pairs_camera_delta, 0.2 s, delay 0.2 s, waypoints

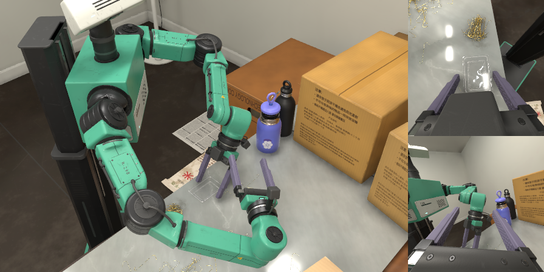R 115 67 1092, -14 -74 65, 93 12 34, 80. L 16 154 1287, -36 88 30, -67 -47 57, 80. Camera 1750, -4 -75 -66

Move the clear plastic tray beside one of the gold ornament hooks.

R: position x=+0 y=+0 z=+0 rotation rx=-0.5 ry=+0.2 rz=-0.6 | L: position x=+0 y=-3 z=-2 rotation rx=-0.1 ry=+0.0 rz=-0.1
